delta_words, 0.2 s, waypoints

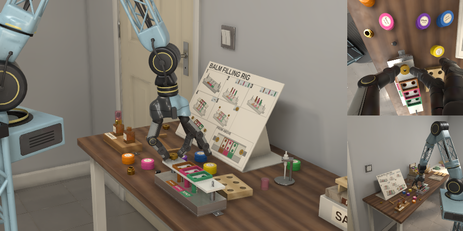R -3 557 1442, 8 100 1, 97 -8 23, 22, tips 0 -24 175, 30 95 176, 0 21 177, -30 96 176. Base. Camera 1452, 0 30 96, 100 0 0

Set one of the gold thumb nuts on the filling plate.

R right 1 down 1 cw 21 close 15t500506498i500500500m500489496r500500500 B500500500
